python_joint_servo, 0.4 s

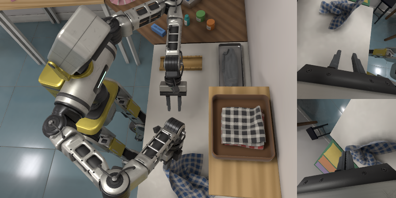R joints 95 26 -111 102 88 -100 -88, 398 -180 158, -8 -48 -87, 27 83 -49, 2. L joints 79 55 -98 129 74 -47 1, 349 70 160, 14 -54 -83, -97 -25 0, 34. Torso joints 446. Base. Camera 592 -376 1222, -30 38 -88, 92 34 -17
right.servo_j([1.660, 0.456, -1.946, 1.782, 1.534, -1.737, -1.529])
right.gripper.move(0.002)
left.servo_j([1.387, 0.953, -1.710, 2.256, 1.296, -0.829, 0.016])
left.gripper.move(0.034)
torso.move(0.446)
base.move(0.000, 0.000, 0.000)

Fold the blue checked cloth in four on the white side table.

right.servo_j([1.729, 0.555, -1.861, 1.865, 1.638, -1.722, -1.373])
right.gripper.move(0.000)
left.servo_j([1.389, 0.953, -1.708, 2.258, 1.299, -0.831, 0.016])
